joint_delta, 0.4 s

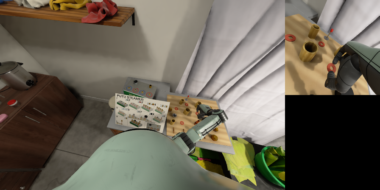R joints 64 33 61 29 -70 -52, 465 -527 828, 0 0 -100, 96 -27 0, 15, tips 23 32 129, 24 79 131, 8 54 78, -14 50 69. Torso joints 670. Base. Camera 103 28 1644, 60 -6 -80, -7 -100 2

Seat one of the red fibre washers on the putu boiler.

R500502487502507495485t500503498i501496499m500500500r500500500 T541
